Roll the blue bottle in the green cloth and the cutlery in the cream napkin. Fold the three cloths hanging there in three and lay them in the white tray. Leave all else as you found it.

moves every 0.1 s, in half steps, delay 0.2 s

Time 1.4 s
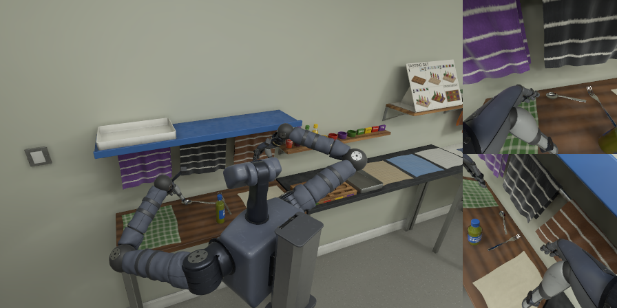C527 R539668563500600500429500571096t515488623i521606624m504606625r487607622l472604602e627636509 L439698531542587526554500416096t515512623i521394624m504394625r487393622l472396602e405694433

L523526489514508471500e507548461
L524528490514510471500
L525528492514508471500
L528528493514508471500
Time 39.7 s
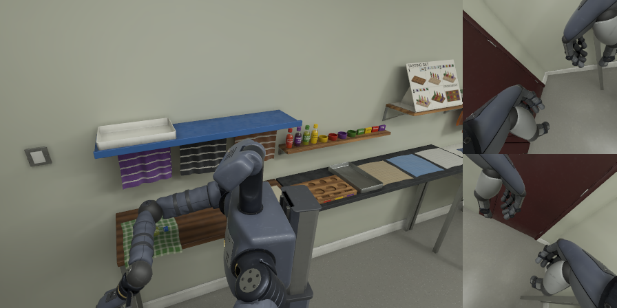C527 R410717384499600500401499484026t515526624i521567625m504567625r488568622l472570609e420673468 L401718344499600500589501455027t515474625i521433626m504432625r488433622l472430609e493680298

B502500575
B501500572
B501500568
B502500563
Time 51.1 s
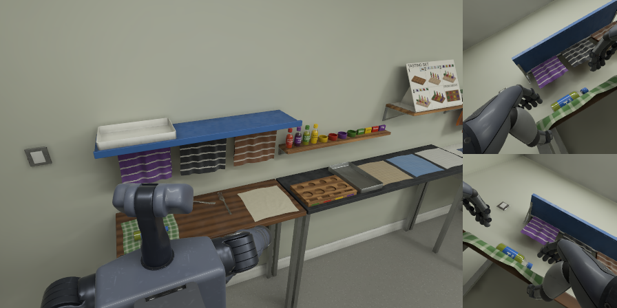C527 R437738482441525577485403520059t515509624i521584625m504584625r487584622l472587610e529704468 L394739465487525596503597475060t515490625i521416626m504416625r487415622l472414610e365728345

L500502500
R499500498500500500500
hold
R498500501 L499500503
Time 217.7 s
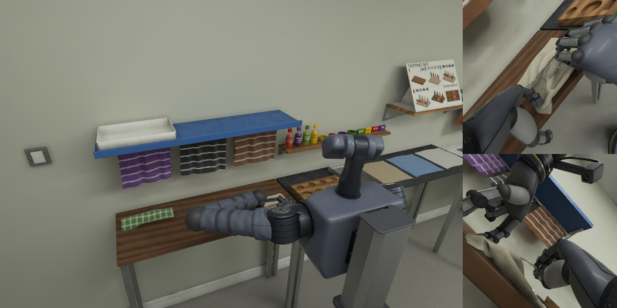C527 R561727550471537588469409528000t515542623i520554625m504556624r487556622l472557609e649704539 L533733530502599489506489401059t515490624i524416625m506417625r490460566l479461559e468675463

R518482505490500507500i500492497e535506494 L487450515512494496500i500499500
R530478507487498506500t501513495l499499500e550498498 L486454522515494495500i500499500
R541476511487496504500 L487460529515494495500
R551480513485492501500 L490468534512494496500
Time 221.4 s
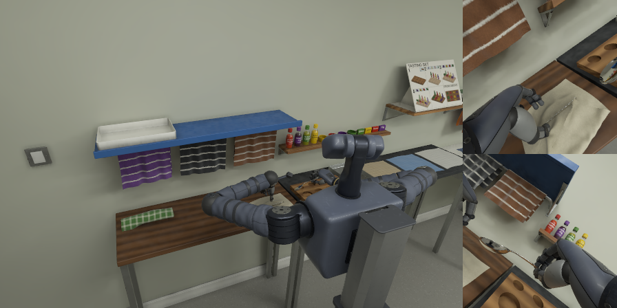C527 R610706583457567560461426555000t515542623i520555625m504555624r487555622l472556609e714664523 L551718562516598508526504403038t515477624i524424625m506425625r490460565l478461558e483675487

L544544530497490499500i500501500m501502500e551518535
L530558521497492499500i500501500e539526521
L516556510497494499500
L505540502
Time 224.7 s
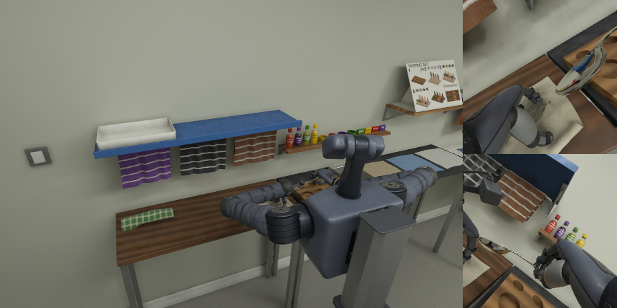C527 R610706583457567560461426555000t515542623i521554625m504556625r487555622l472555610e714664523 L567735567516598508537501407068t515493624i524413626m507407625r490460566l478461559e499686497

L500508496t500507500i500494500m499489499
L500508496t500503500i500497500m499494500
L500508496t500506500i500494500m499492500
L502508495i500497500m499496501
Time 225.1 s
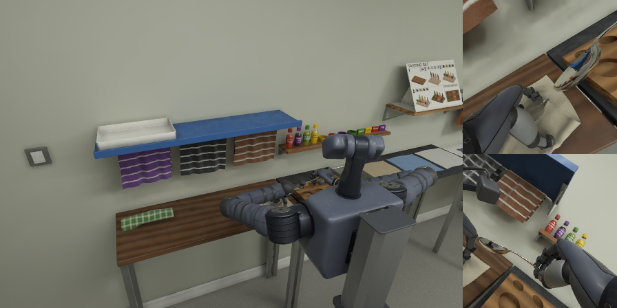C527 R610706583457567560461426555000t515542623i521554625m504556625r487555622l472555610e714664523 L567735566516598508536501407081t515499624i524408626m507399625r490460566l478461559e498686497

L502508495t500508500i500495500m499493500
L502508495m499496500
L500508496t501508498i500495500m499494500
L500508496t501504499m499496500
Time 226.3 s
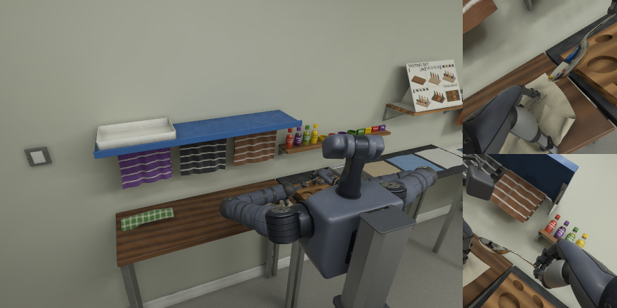C527 R610706583457567560461426555000t515542623i521554625m504556625r487555622l472555610e714664523 L568736563516598508536502407096t515513623i524394624m506388624r490460566l478461559e498687496

L500494500492500497500t500497501i500502501m499507502
L500486500490500498500t500496501i500503501m499506501
L500480500490500498500t500490503i500506502m500508501r500500499l501500499
L501478502490500498500t500481503i499510502m500510500r500500497l501500497
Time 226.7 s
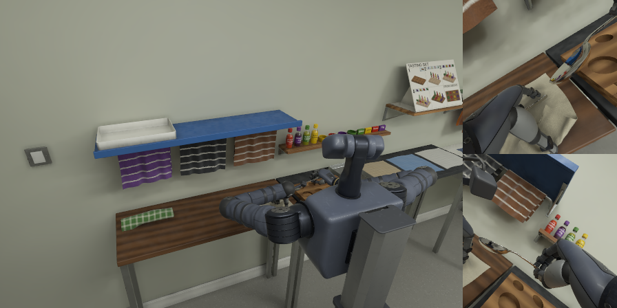C527 R610706583457567560461426555000t515542623i521554625m504556625r487555622l472555610e714664523 L568735563517598506536499407096t515510624i524396625m506391625r490460566l478461559e498687497

L501480502490500498500t500471503i499514503m500514501
L499486503490500498500t499502498i500500498m500503499r500500501l500500501
L499490503490500498500t500513498i500493498
L501492502491500500500t500507499i500496499m500501499r500500501l500500501
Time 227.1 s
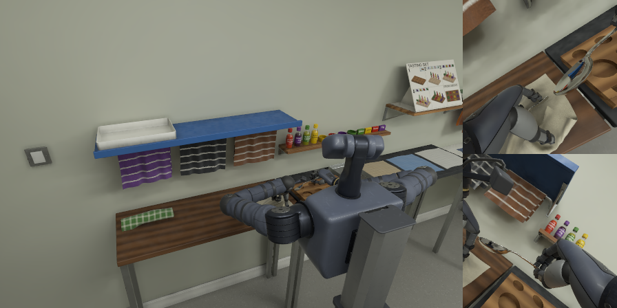C527 R610706583457567560461426555000t515542623i521554625m504556625r487555622l472555610e714664523 L568731563518598499536492407072t515491627i523407627m506403626r490460564l479461557e499684498

L501492502491502500500t500504498i500501499r500500501l500500501
L502494504489502501500m500505500
L503494505489500501500t500501499i501502499m500505500
L503494505491500500500t500497500i500504500m500505500
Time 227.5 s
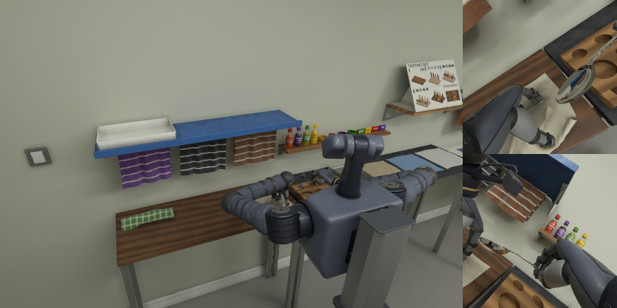C527 R610706583457567560461426555000t515542623i521554625m504556625r487555622l472555610e714664523 L568729563518598492536485408078t515497626i523404626m506406625r490460565l479461559e500682500

L503494505490502498500t500495500i500506500m500505500
L503496505490502498500m501505500
L503496505491500500500t500496500i500505500m501505500
L503498505491500500500t500496500i500505500m500505500
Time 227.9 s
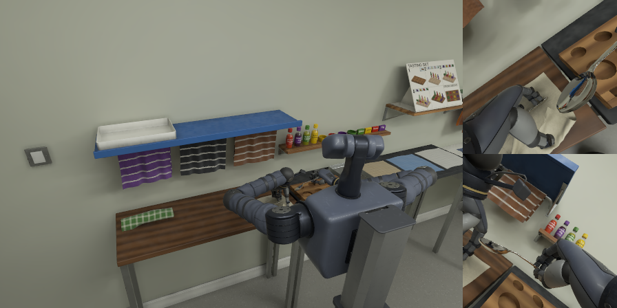C527 R610706583457567560461426555000t515542623i521554625m504556625r487555622l472555610e714664523 L569728564518597484535478409072t515497625i524409625m506411625r490460566l479461560e503681502

L503498505491500500500t500495500i500506500m500505500
L503498505491500500500t500491500i500505500m500505500
L503498505491502500500t500495500i500506500m500505500
L503498505491502500500t500491500i500505500m500505500e512488510
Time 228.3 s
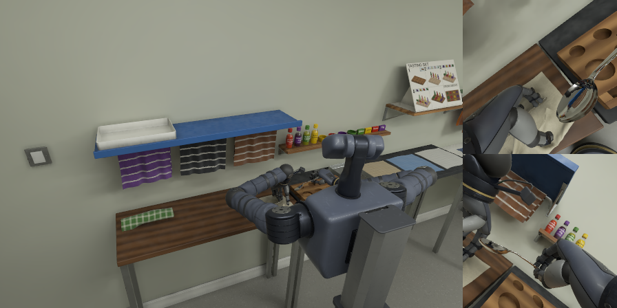C527 R610706583457567560461426555000t515542623i521554625m504556625r487555622l472555610e714664523 L570727565518595477535471411060t515492624i523416625m506418625r490460566l479461560e505680504

L501500506491500500500t500496500i500506500m500505500
L499506507494500501500t500491500i500505500m500505500
L500518504t500496500i500505500m500505500
Ri499489496r501500500l500498499 L499524503t500496500i500505500m500505500
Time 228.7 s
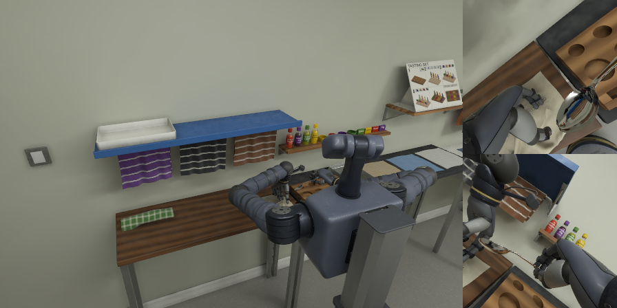C527 R610706583457567560461426555000t515542623i521554625m504556625r487555622l472555610e714664523 L570727566518594470534465413045t515483625i523422625m506424625r490460566l479461560e508678506

L498524501t500497500i500505500
L500520500t500493499m500503499r500500499l500500499
Rt501513495r500497499l501500500 L502516499t501483496i499507498m500507498r500500497l500500497
Lt502477493i499511497m500509497l501500497
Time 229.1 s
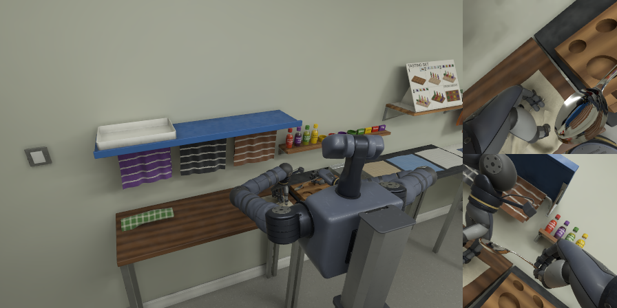C527 R610706583457567560461426555000t515542623i521554625m504555624r488555622l472554609e714664523 L570731567518593469534464413034t515478625i523429625m506430625r490460566l479461560e509680506

Lt500504501i501499500m500494503r500500501l500500501
L498504501i501495502l500500502
hold
hold
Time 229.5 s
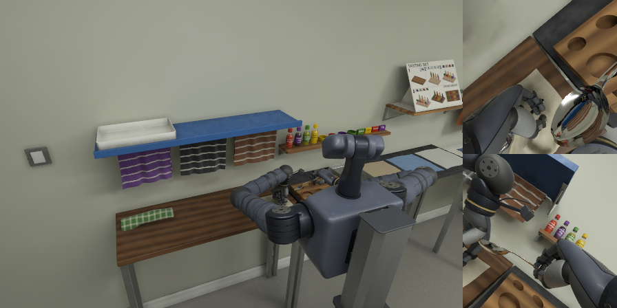C527 R610706583457567560461426555000t515542623i521554625m504555624r488554622l473555609e714664523 L570733567518593469534464413008t517460620i523437623m506438623r490460564l479461557e510681506

hold
Rr500499499l499500500 L496482497506498499500t500503500i500499500m500496500
L494464492515498499500t500503500i500498500m500495500
L483450484524502499500t500505500i500495500m500494500
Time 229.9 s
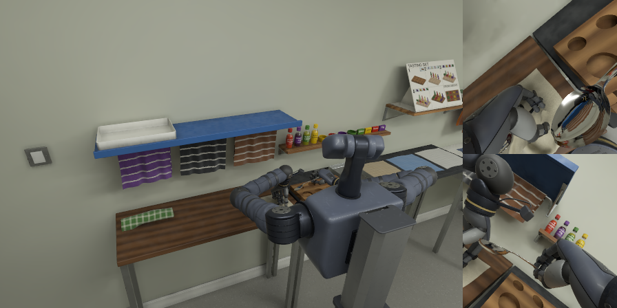C527 R610706583457567560461426555000t515542623i521554625m504555624r488554622l473555609e714664523 L570733567518593469534464413029t515475624i524431626m506432625r490460566l478461559e510681506

R498498496 L467448474530504501500i500497500m500498500
R494500496 L449454465527506500500t500506500i500494500m500495500e423484453
R492500497 L435464458524508499500t500503500i500497500m500498500e417484440
R492500497 L426474458522508500500t500507500i500494500m500494500
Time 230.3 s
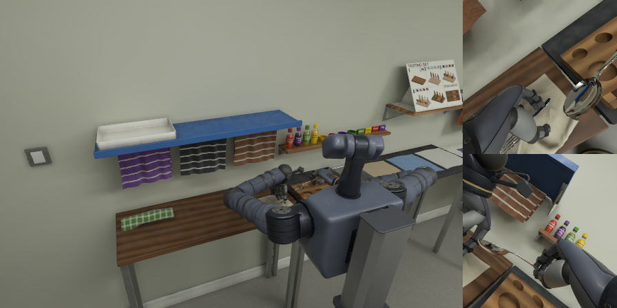C527 R610706583457567560461426555000t515542623i521554625m504555624r488555621l472555609e714664523 L566724565518597485534479408038t515479624i524427626m506426625r490460566l478461559e500679501

R491500495 L425482457519508502500t500503500i500497500m500498500
R487500495501502502500 L426488454519508502500t500508500i500493500m500493500
R481502494503504501500e482500522 L425492452521508501500t500503500i500497500m500497500
R471506490503504501500 L425496452519508502500t500508500i500492500m500492500
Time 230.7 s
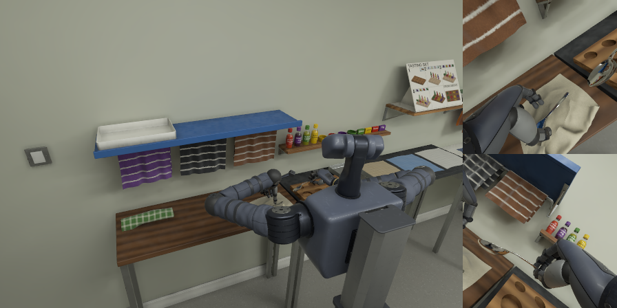C527 R608706582457567560461426555000t515542623i521554625m504555624r488555621l472555609e712665524 L551718556517599501528496404050t515485624i524421626m506421625r490460566l478461559e482677486

R462506490503506501500 L423496453518508500500t500503500i500497500m500497500
R452510488501506502500t501514494i499490495r500499500l499499500 L425498452518510500500t500509500i500491500m500491500e452482383
R445512483503506501500 L427498451521510501500t500504500i500497500m500497500e460474377
R438516477503506501500 L428500449521508501500t500509500i500492500m500492500
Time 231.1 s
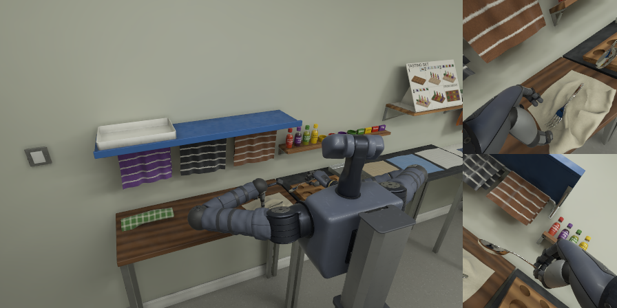C527 R602708580458566563464424555000t515542623i521554625m504555624r488555621l472555609e707666530 L534716547517598515522511403063t515492625i524414626m506414625r490460566l478461559e468676464

R431518474504506503500 L431504447520508499500t500505500i500496500m500496500
R425522470504506503500e411544541 L442510450517508498500t500506500i500494500m500494500
R425522470505504502500e409540536 L454512456514506497500m500496500
R441518475504504503500 L468512467510504497500
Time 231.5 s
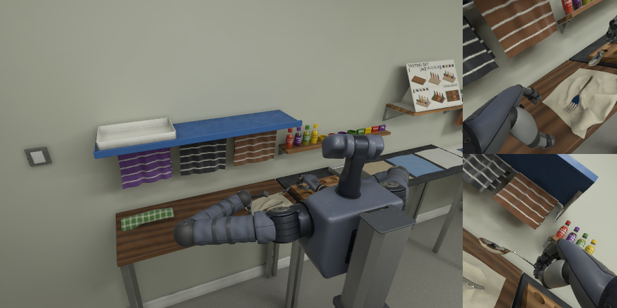C527 R588711576460564566467423555000t515542623i520554624m504555624r487555622l471555609e692674540 L518716536518594529515526405079t515500625i524407626m506407626r490460566l478461559e462670437

R463514485 L483508479506502499500
R483506493 L494504492
L499500498
L500500500500500500500
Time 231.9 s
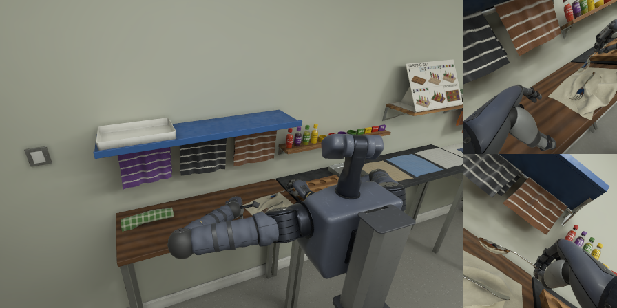C527 R575715571461561569470421554000t515542623i520554624m504555624r487555622l471555609e677682545 L511719529520591536512534407085t515503625i524403626m506403626r490460566l478461559e462666422

hold
R498498501
R487502502499498498500
R478508504496498497500
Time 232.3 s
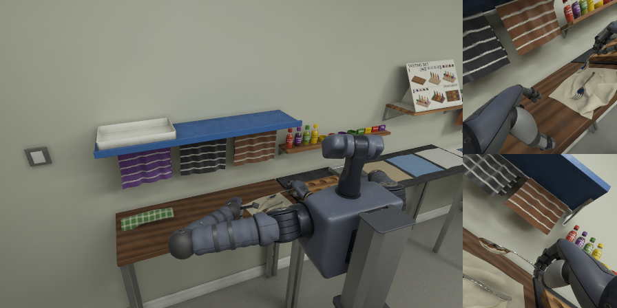C527 R575715571461562569470421554000t515542623i520554624m504555624r487555622l471555609e676682545 L510719529520591536512534407085t515503625i524403626m506403626r490460566l478461559e462665422

R465518506495496498500
R457526508494494496500
R459532507493494495500e461504508
R464536504493494495500e465504506
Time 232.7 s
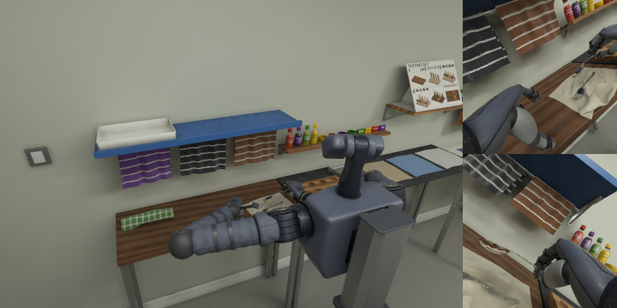C527 R569718572461564566467423555000t515542623i520554624m504555624r487555622l471555609e672683546 L510719529520591536512534407085t515503625i524403626m506403626r490460566l478461559e462666422

R473544500494496496500e474514502
R485548496495498498500e482522495
R492538497497498499500e490520494
R497526499t501510496i500492497r500499500l501499500e494512496
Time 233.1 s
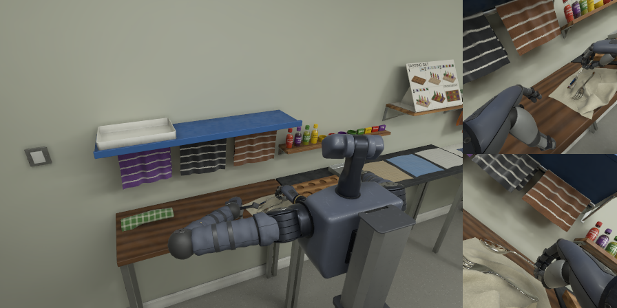C527 R562727573461569561463427558000t515542623i520554624m504555624r487555622l471555609e665685548 L510719529520591536512534407085t515503625i524403626m506403626r490460566l478461559e462666422

Rt500503499i500497499r500499500l500499500
R499500503t500499500i500501500m500501500r500501500l500501500
R499496503t500498500i500502500m500503500r500503500l500502500
R499496503t500501500i500501500m500501500r500501500l500501500
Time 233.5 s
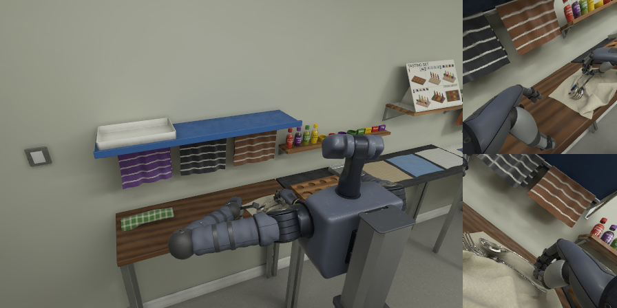C527 R561732573461569561462428558000t515541623i520554624m504555624r487555622l472554609e663688547 L510719529520591536512534407085t515503625i524403626m506403626r490460566l478461559e462666422

R499494503t500500499i500501500m500502500r500501500l499502500
R497494504t500497500i500504500m500504500r500504500l499504500
Rt500490500i500507500m500507500r500508499l500508500
R499496503t501492501i500505501m500504501r500506500
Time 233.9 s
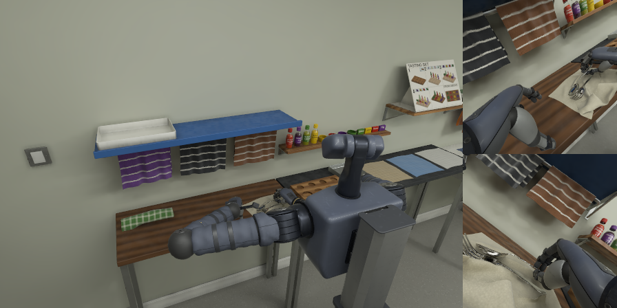C527 R561731573461569560462428558003t515539623i520556624m504558624r487557622l472557609e663687547 L510719529520591536512534407085t515503625i524403626m506403626r490460566l478461559e462666422

R499496503t501491501i501507501m500506501r500507500l501508500
R498496501i501505501l501507500
R504496494t500494500i501506500m500506500r500506500l500507500
R510496484t500497500i500503500m500503500r500503500l500504500
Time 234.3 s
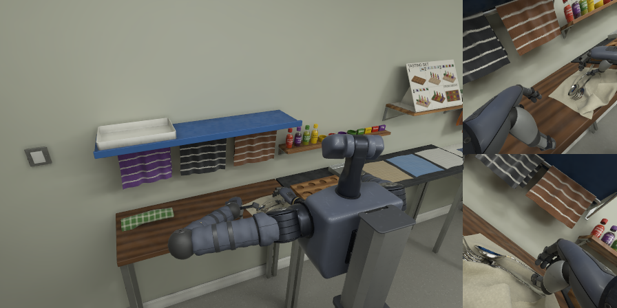C527 R560730574461569560462428558020t515529624i521564625m504565625r487565622l472566609e663687547 L510719529520591536512534407085t515503625i524403626m506403626r490460566l478461559e462666422

R517494476499500498500t500493500i500507500m500507500r500506500l500507500
R520488472496500497500t500497500i500504500m500503500r500503500l500503500
R520480472491500495500t500492500i500509500m500508500r500508500l500508500e518480505
R520476477487498491500t500497500i500503500m500503500r500503500l500503500
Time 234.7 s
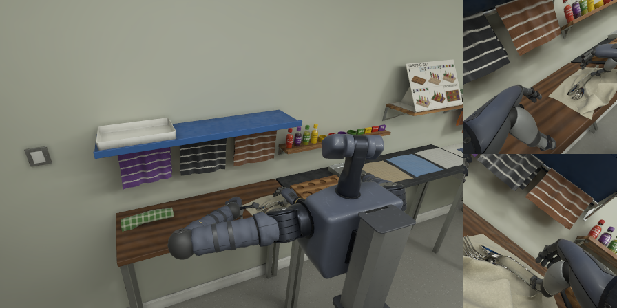C527 R563729570461570560462428558033t515523624i521571625m504571625r487571622l472574610e665687547 L510719529520591536512534407085t515503625i524403626m506403626r490460566l478461559e462666422

R522476478486498489500t500490500i500510500m500510500r500510500l500510500
R522478478484498490500t500497500i500502500m500503500r500503500l500503500
R524484477482498491500t500490500i500510500m500510500r500510500l500510499
R525490474481496489500t500497500i500502500m500502500r500502500l500502499
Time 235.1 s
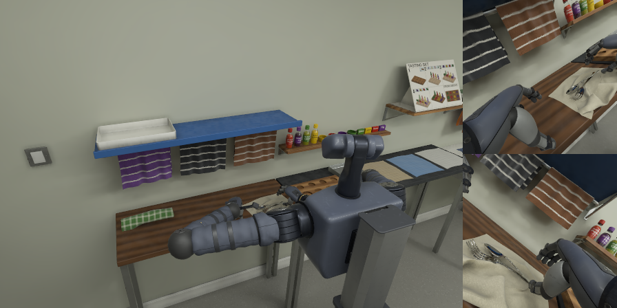C527 R568724564465578553457437564048t515515624i521579625m504579625r487579622l472582610e669682548 L510719529520591536512534407085t515503625i524403626m506403626r490460566l478461559e462666422

R527494473481494489500t500490500i500510500m500510500r500510500l501505500e527470500
R526494476482494491500t500497500i500502500m500502500r500502500l500502500e527468500
R519496480486496494500t500490500i500510500m501510500r500510500l500507499
R513498487489498496500t500490500i500509500m501509500r500509500l499509497
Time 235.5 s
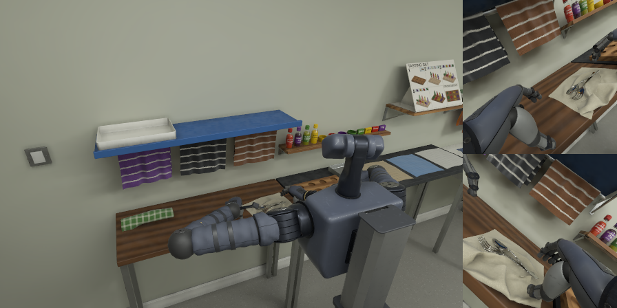C527 R573723558470586540450450571064t515508624i521586626m503587626r487587622l473588609e675677548 L510719529520591536512534407085t515503625i524403626m506403626r490460566l478461559e462665422

R506498495l499510496
R502500499499500498500
Rl500502499
hold
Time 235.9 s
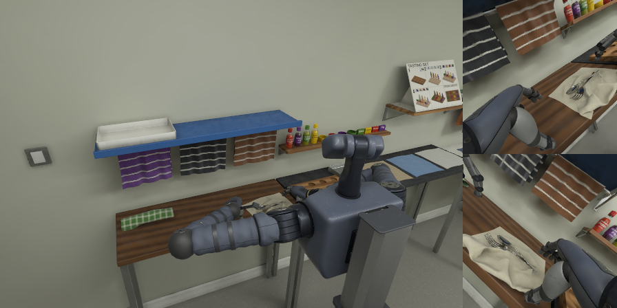C527 R576722556471590534448456573083t515497624i521596626m504596626r487596622l472597606e678674547 L511719529520591536512534407085t515503625i524403626m506403626r490460566l478461559e462666422

L501500502t500498500i500502500m500502500
R503502496 L505496515497502499500t500493501m500503500r500500499
R506504495497498499500i500501500m500501500r500501500 L510490533495504498500t500498500r499500500
R510506493 L515488553495504498500t500497500i500503500m500504500
R512508492t500499500i500501500 L520488564492506497500t500499499i500507499m500505499r500500501
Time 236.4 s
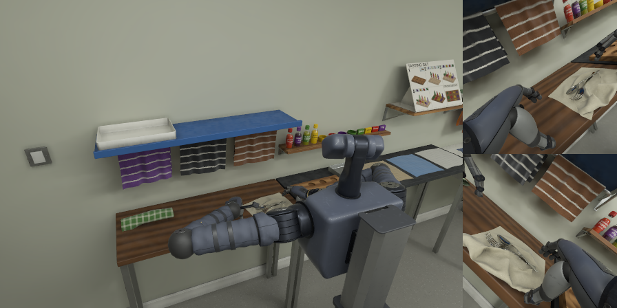C527 R576722555472590534448456573084t515497624i521596626m504596626r487597622l472598606e678674547 L511718530520591535512533406081t515501625i524405626m506405626r490460566l478461559e462666423

R511510490499498498500 L526488567490506498500t500498500i500502500m500505500
R511510490i500501500m500501500r500501499l500501500 L529490568490506498500t500494500i500505500m500505500
R509512491497498499500 L532492565490506498500t500496500i500505500m500505500e510506584
R508514494497498499500 L535494563490508498500t500493500i500508500m500509500e514500582
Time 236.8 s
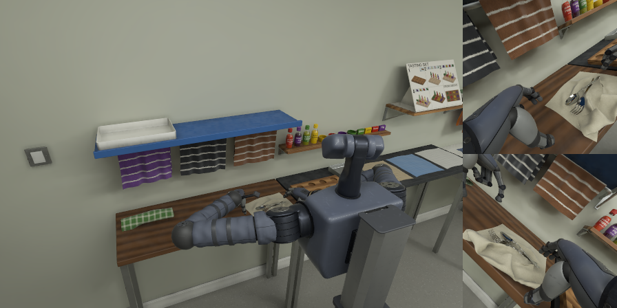C527 R578724553472590533446457573086t515496624i521597626m504597626r487598622l472598606e680674546 L515716542523593528509527404073t515498625i524411626m506410625r490460566l478461559e462670438

R507514496497498499500 L539498561490508498500t500491500i500509500m500505500e517500581
R504514498496496497500 L544500558491506495500t500490500i500507500m500505500
R500514500 L549504554494506496500t500491500m500505500
R500512500497498499500 L551512549495506498500i500505500m500509500
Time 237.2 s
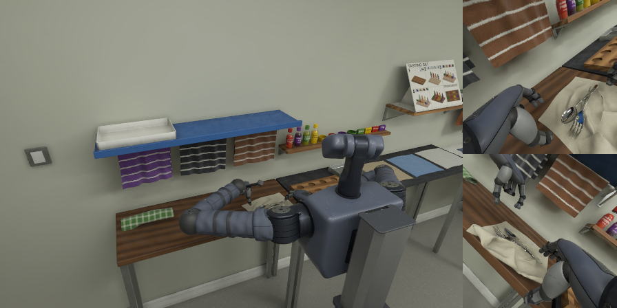C527 R580727552472591531445459573087t515496624i521598626m504598626r487598621l472598606e682675545 L522715555526594521504520402060t515492625i524416626m506417625r490460566l478461559e465671457

R500512500497498499500 L553520543495506498500i500506500m500505500
R501514502499498498500 L552524541496506497500t500493500i500506500m500505500
R499518503499496498500 L548534539496508497500t500496500i500506500m500505500
R498522501497496499500e498500501 L541544533495508498500t500495500i500506500e534514546
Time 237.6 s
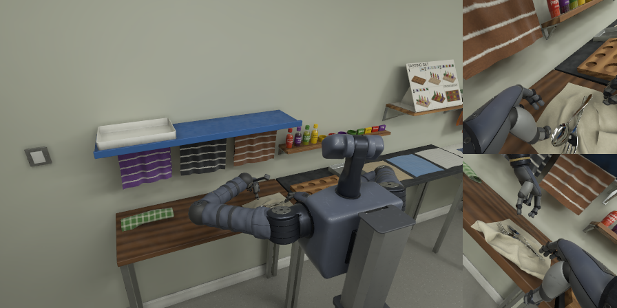C527 R580730552473592528443461572087t515496624i521598626m504598626r487599621l472598606e682676545 L533717566529595514500514401043t515482625i524424626m506425625r490460566l478461559e471673472

R499530503 L528556524t500495500i500506500m500505500e527518531
R499536503 L514560515499502498500t500495500i500505500m500505500
R498532501 L505552506t500495500m500505500
R498522501 L501534502t500492498i499505499m500504499r500500499
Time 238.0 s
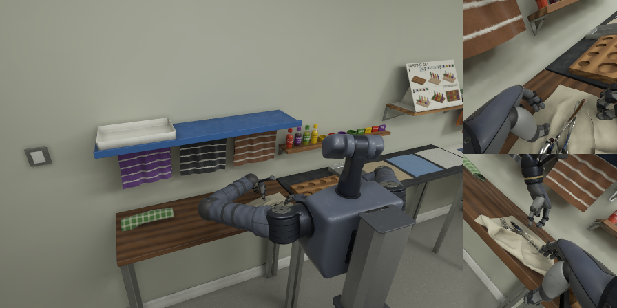C527 R580735552473593527441462572087t515496624i521598626m504598626r487599621l472598606e682677545 L544727574531595508494511401030t515476625i524433626m506431625r490460566l478461559e479677481

L499518498t500498500i500501500m500502500
hold
R500500500
Li500499500
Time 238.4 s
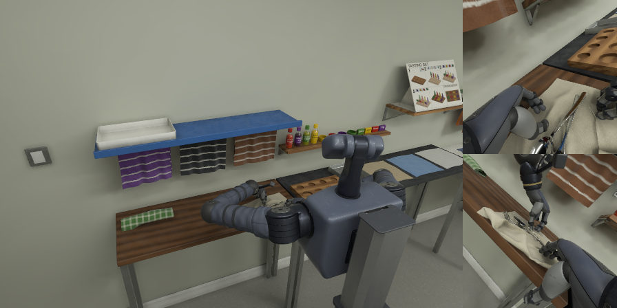C527 R580740553473593526441462571087t515496624i521598626m504598626r487599621l472598606e681680544 L544735575532595508493510401017t516469624i523437625m506436625r490460566l478461559e481681482

L500502500t499503500r500500501
R500502500 L500504500
L502506499t499503500
R500502500 Lt499503501
R498504501499500498500 L502506499t499504501
Rm499500500 L500508500
L500510500
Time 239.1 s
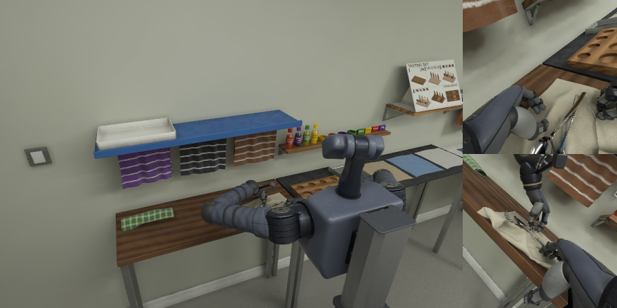C527 R580740553473593527441462571088t515496624i521598626m504598625r487599621l472598606e681680544 L545735575532595508494511401019t515469624i524436626m506436625r490460566l478461559e481681482

R501504502 L502510499t499505501
R502506499
R504506498m500499500
R506506495m500498500
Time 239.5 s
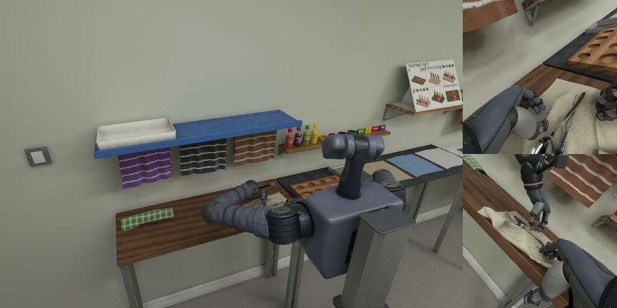C527 R579741553473593527441462571088t515496624i521598626m504599625r487599621l472598606e681680544 L545735575532595508494511401019t515469624i524436626m506436625r490460566l478461559e481681482

R507506492m500497500 Lt499506501
R508506489m500496500
R510508488i500498500 L500508500
R511510486m500495501
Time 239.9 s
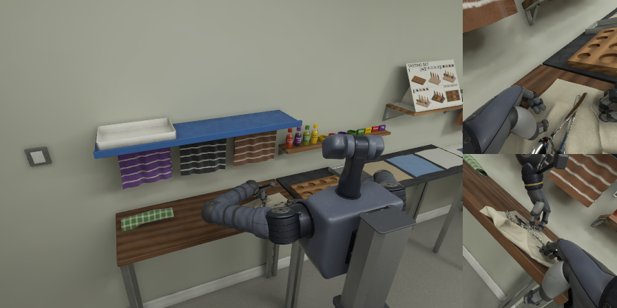C527 R580741551473593527441462571090t515496624i521600625m504601625r487599621l472598606e682681544 L545735575532595508494511401019t515469624i524436626m506436625r490460566l478461559e481681482

R513510485i500497500m500494501 L502510499t498506501
R512510483m500493501
R512512483i499496501m500492501
R514514482m500491501 L499508498t499506502
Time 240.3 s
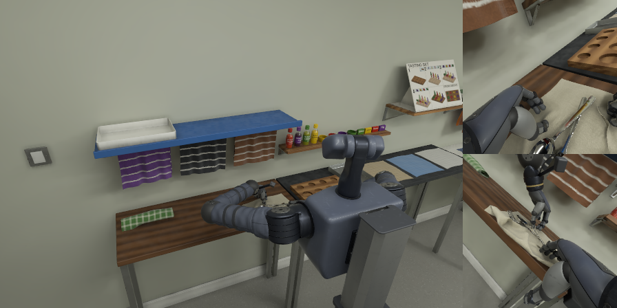C527 R582741548473592528441461571091t515496624i521600625m504602625r487599621l472598606e683682542 L545735575532595508494511401019t515470624i524436626m506436625r490460566l478461559e481681482

R514514484i500495501m500490501
R514514484i500494501m500489501 L500510500t499507502
R513516485m500488501
R511516486i500493501m500487501
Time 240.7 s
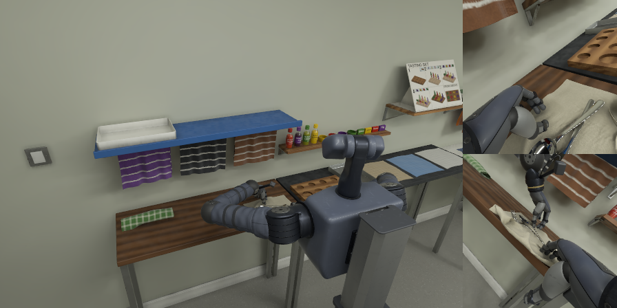C527 R584741545472592528441461571091t515496624i521601625m504603625r487599621l472598606e685683541 L545735575532594508494511401019t515470625i524436626m506436625r490460566l478461559e481681482

R510516488i500493502m501486502
R511516490i500492502m501485501
R510516493 Lt498507501
R508516494m500484501 Lt498508500
